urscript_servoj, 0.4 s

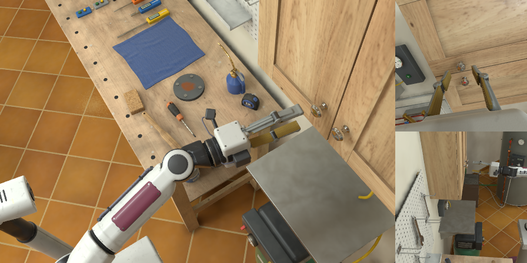R joints -12 -8 90 108 -23 -19, 598 17 1539, 98 -17 1, -1 0 100, 62. Camera 253 -321 2350, 16 47 -87, 85 -51 -11
servoj([-0.2107, -0.1365, 1.5662, 1.8812, -0.4052, -0.3381])
rq_move(146)

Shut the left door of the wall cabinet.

servoj([-0.3046, -0.2775, 1.6859, 1.8643, -0.5026, -0.3323])
